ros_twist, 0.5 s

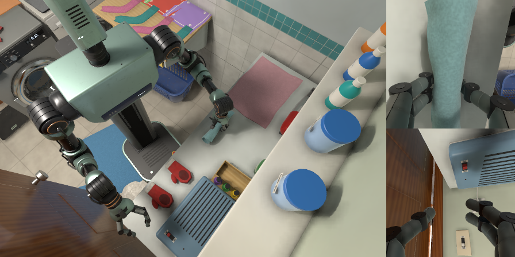R 510 -260 1094, 77 0 -64, 0 100 0, 45, tips 0 -32 145, 12 31 146, -12 30 146. L 344 329 910, 0 0 -100, -98 -19 0, 16, tips 0 16 144, 12 -16 146, -12 -17 146. Base. Camera 611 -73 2033, -28 24 -93, 64 77 0

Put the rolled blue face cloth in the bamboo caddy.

right_twist: {linear: {x: 0.000, y: 0.000, z: 0.000}, angular: {x: 0.00, y: 0.00, z: 0.00}}
right_gripper: {position: 0.045}
right_thumb: {thumb_x: 0.000, thumb_y: 0.000, thumb_z: 0.000}
right_index: {index_x: 0.000, index_y: 0.000, index_z: 0.000}
right_middle: {middle_x: 0.000, middle_y: 0.000, middle_z: 0.000}
left_twist: {linear: {x: 0.023, y: -0.025, z: 0.064}, angular: {x: 0.00, y: -0.05, z: -0.37}}
left_gripper: {position: 0.001}
left_thumb: {thumb_x: 0.000, thumb_y: 0.000, thumb_z: 0.000}
left_index: {index_x: 0.000, index_y: 0.000, index_z: 0.000}
left_middle: {middle_x: 0.000, middle_y: 0.000, middle_z: 0.000}
cmd_vel: {linear: {x: 0.000, y: 0.000}, angular: {z: 0.000}}
